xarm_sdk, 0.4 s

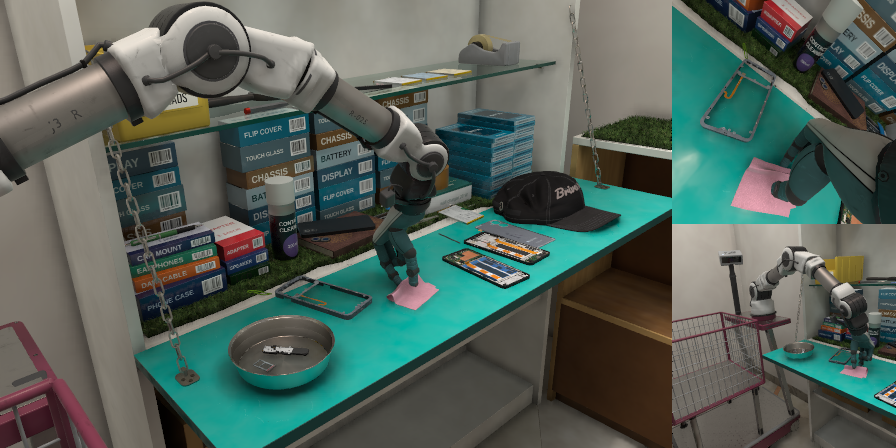R 202 -826 24, -35 -6 -94, 94 -3 -34, 12, tips 15 28 124, 15 66 126, 7 44 73, -10 40 66. Camera -432 -179 489, 73 -58 -37, -63 -77 -5
arm.set_servo_cartesian([202.4, -825.7, 24.4, -159.8, 3.6, 89.4])
arm.set_gripper_position(106)
arm.move_thumb(14.8, 27.8, 124.4)
arm.move_index(15.0, 65.9, 125.6)
arm.move_middle(6.5, 43.6, 73.1)
arm.move_ring(-10.0, 39.9, 65.5)

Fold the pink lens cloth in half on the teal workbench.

arm.set_servo_cartesian([205.5, -825.0, 25.7, -159.8, 3.6, 89.4])
arm.set_gripper_position(110)
arm.move_thumb(14.8, 27.6, 124.5)
arm.move_index(15.3, 65.7, 125.6)
arm.move_middle(6.5, 43.3, 74.6)
arm.move_ring(-10.0, 40.0, 65.8)
